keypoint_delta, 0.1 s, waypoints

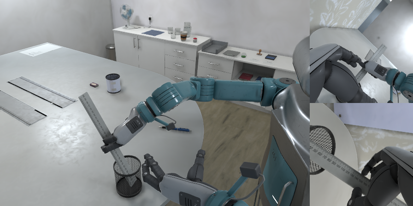R -144 472 565, -70 63 35, -45 0 -89, 18, tips 17 24 107, 17 69 108, 6 45 65. L 38 373 393, -4 12 99, 99 -10 5, 96, tips 15 12 123, 21 -106 124, 4 -106 125. Camera 642, -1 51 86, 100 1 0

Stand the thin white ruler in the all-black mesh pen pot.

R505516498493499486507499513t499501499i501495499m500500500 L500500500
